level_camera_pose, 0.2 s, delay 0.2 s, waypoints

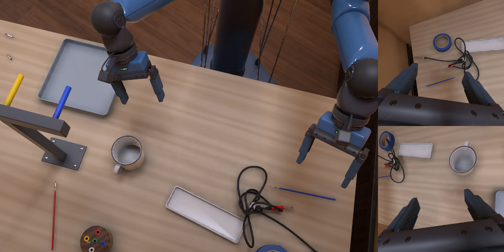R -120 799 379, 24 87 -42, -95 29 6, 94. L 304 732 170, -16 79 -59, -76 28 58, 94. Base. Camera 1004, 0 94 35, 100 0 0
R470700345524587458405529506094 L576683293484579441424528558094 B500500500

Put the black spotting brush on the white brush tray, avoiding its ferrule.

R470710345524587458405529506094 L576693293484579441424528558094
